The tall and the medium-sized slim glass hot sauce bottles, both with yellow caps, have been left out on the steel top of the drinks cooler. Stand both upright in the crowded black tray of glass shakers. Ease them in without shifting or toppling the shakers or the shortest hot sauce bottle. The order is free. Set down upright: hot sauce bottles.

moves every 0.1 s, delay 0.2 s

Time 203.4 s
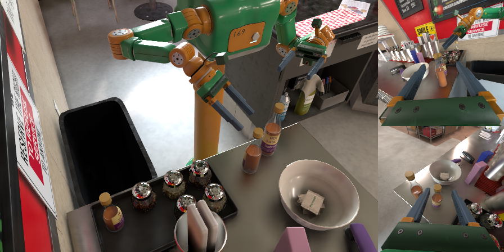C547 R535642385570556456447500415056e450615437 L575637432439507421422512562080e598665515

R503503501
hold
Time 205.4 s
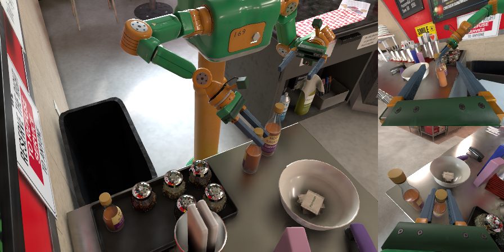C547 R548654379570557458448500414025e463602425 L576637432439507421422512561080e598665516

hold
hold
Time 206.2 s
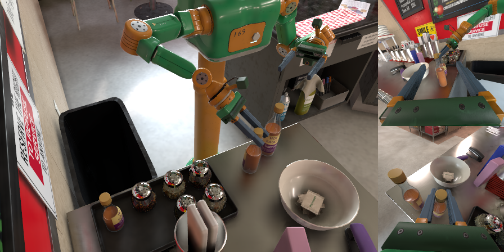C547 R548654379570557458449500414025e463602425 L576637432439507421422512561080e598665515

R499495501
R499488501
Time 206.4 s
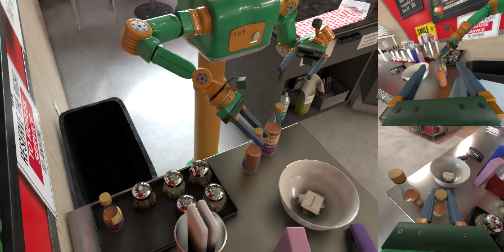C547 R548654379570557458449500414025e463602425 L576637432439507421422512561080e598665515

R500474500499501500500
R499462500499502500500
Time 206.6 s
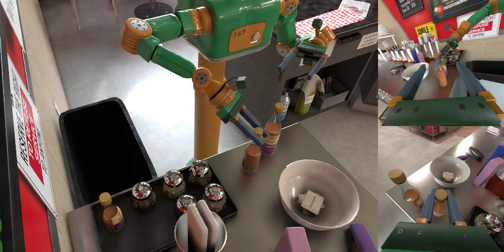C547 R548653379570558458448500414025e463601425 L576637432439507421422511562080e598665515

R493454496499505500500
R485451490499509499500
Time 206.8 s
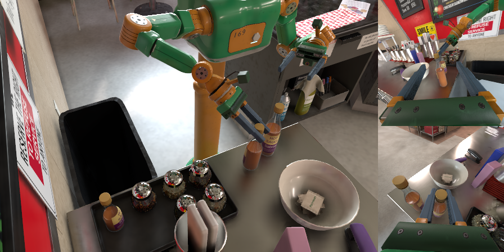C547 R548648378569558457448500415025e463598426 L576637431439507421422511562080e598665515

R474458482499514499500
R464467475499518500500
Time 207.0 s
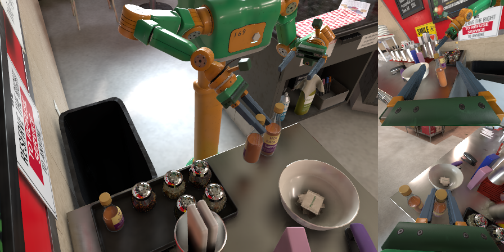C547 R546638377567558455444500417025e462594429 L576637432439507421422512562080e598665516

R457478470499519500500
R455487468499519499500
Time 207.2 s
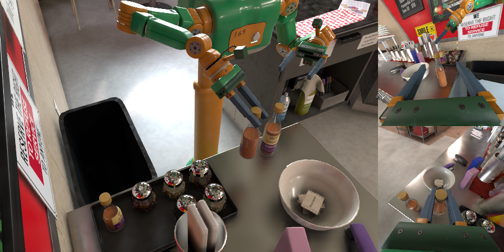C547 R540630373562558448436500423025e460592432 L576637432439507421422512562080e598665516

R453495468500520499500
R451498468500521500500
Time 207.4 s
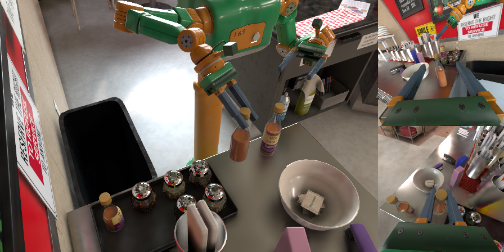C547 R531626367555558440426500432025e458593434 L576637432439507421422512562080e598665516

R451498469499520501500
R451498470499520501500
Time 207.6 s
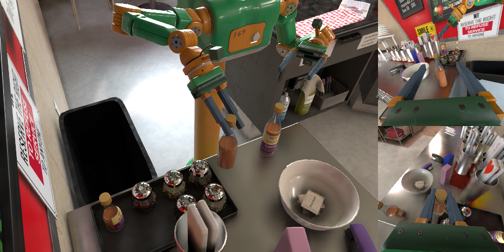C547 R521625360547558433418501443025e456595435 L575637432439507421422512562080e598665515

R451499470500520500500
R450499470500520500500
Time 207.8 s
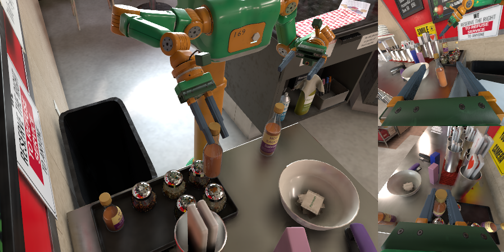C547 R511625353537558427411500454025e455596436 L575637432439507421422512562080e598665516

R450499470499521500500
R450499470499521501500
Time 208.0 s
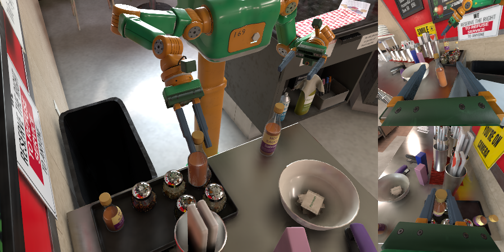C547 R501625347527558423406501467025e456596435 L575637432439507421422512562080e598665516

R450499471499520501500
R451498472500519501500
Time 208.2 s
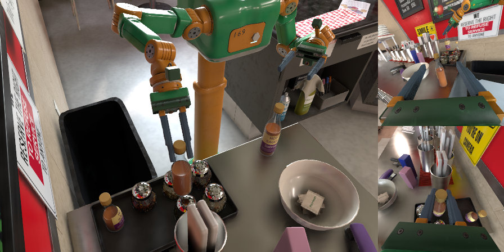C547 R491626340516558420402501481025e457595434 L575637432439507421422512561080e598665516

R452497473499518501500
R454498474499515501500
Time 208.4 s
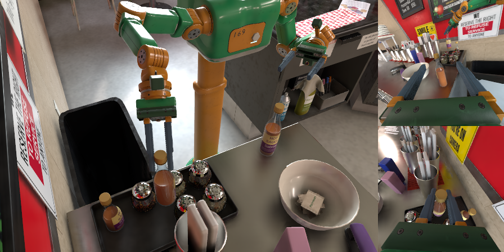C547 R480626334505558419400500494025e459593432 L575637432439507421422512561080e598665516

R461500478499510501500
R470503483499506501500
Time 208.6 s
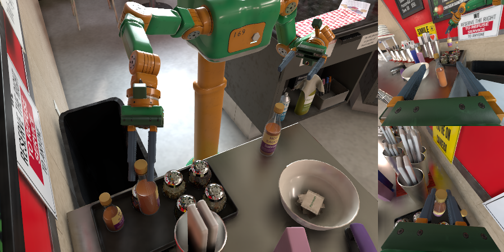C547 R471626328496558419400500506025e463592429 L575637432439507421422512561080e598665516

R480505490
R489506495
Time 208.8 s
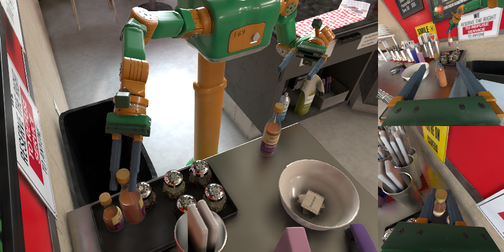C547 R464626324491558419401500511025e467594425 L575637431439507421422512561080e598665516

R496504500
hold
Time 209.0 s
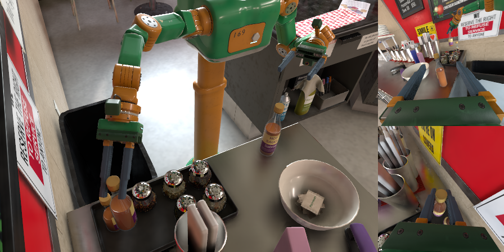C547 R460628321490558419401500512025e469596422 L575637431439507421422512561080e598665516

hold
hold
